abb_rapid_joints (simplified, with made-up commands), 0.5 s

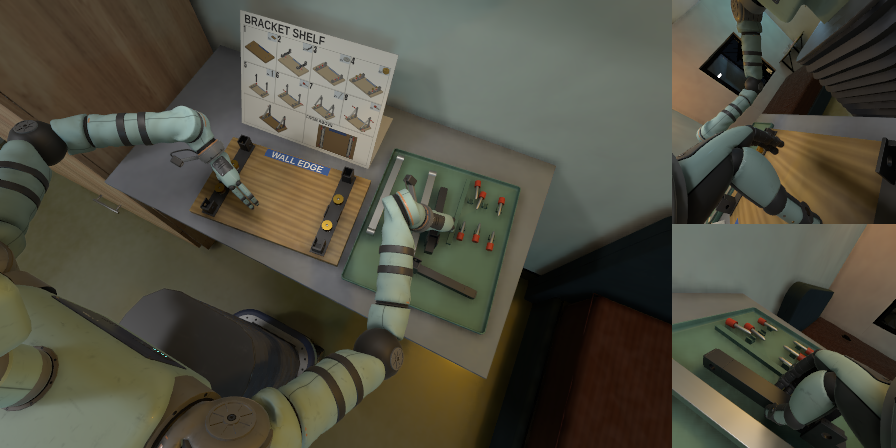R joints 44 32 -19 73 34 -106 138, 628 -372 21, 34 5 -94, 15 -99 0, 15, tips 12 22 105, 17 50 106, 3 50 105. L joints 69 55 -71 91 145 -66 -63, 461 103 69, 0 -21 -98, 34 92 -19, 81, tips 13 10 103, 18 -89 104, 3 -89 105. Torso joints 234. Base. Camera 235 -331 833, 31 22 -92, 46 -89 -5
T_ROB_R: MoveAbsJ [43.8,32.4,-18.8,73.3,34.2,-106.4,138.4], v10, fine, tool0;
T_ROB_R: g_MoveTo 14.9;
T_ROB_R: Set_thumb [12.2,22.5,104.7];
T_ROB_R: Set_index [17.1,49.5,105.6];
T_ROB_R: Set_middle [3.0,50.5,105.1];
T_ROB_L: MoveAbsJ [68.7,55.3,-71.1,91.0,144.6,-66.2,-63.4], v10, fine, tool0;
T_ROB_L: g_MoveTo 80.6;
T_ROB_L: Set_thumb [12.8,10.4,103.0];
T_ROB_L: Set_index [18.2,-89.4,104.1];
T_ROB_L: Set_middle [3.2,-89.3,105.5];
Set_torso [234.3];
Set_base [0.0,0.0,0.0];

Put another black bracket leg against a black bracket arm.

T_ROB_R: MoveAbsJ [44.5,32.7,-16.9,76.3,36.4,-111.2,138.4], v50, fine, tool0;
T_ROB_R: g_MoveTo 0.3;
T_ROB_R: Set_thumb [13.7,37.6,100.7];
T_ROB_R: Set_index [16.7,39.0,101.7];
T_ROB_R: Set_middle [3.3,46.1,103.3];
T_ROB_L: MoveAbsJ [68.9,56.7,-70.4,96.2,141.0,-53.6,-53.8], v80, fine, tool0;
T_ROB_L: g_MoveTo 56.1;
T_ROB_L: Set_thumb [12.8,-7.7,104.6];
T_ROB_L: Set_index [18.1,-72.8,105.3];
T_ROB_L: Set_middle [3.2,-76.9,105.4];
Set_base [0.0,0.1,0.0];
